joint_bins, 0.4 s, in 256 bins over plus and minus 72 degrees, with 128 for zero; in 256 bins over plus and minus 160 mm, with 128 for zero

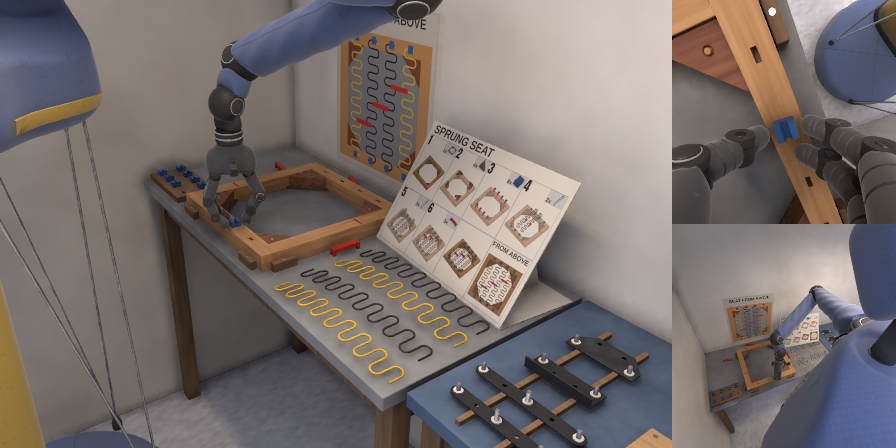R joints 78 45 -121 131 -64 -32 38, 427 -219 64, 0 0 -100, -68 73 0, 27, tips 0 -26 177, 15 26 178, -15 22 177. Torso joints 890. Base. Camera -541 -1128 696, 75 49 -45, 55 -84 0

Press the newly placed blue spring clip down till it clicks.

130 128 128 130 127 129 130 50 128 128 128 128 128 128 128 128 128 128 128 128 128
